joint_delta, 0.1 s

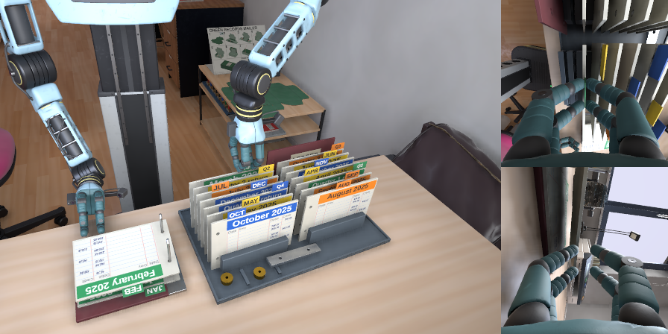R joints -3 3 -36 45 36 56 -30, 444 -98 807, 99 13 3, -5 12 99, 16, tips 19 -16 131, 19 16 131, -19 16 131, -19 -18 130. L joints 85 59 -119 107 -104 59 63, 410 271 913, 0 0 -100, 98 18 0, 0, tips 19 9 130, 19 -7 129, -19 -7 128, -19 8 129. Torso joints 832. Base. Camera 1111 73 1438, -77 23 -59, 25 97 6

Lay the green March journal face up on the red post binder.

R496504500506500502501499t500499500i500500500m500500500r500502500 L498499498500496498502500t500499500i500503499m500503499r500494498 B500500500
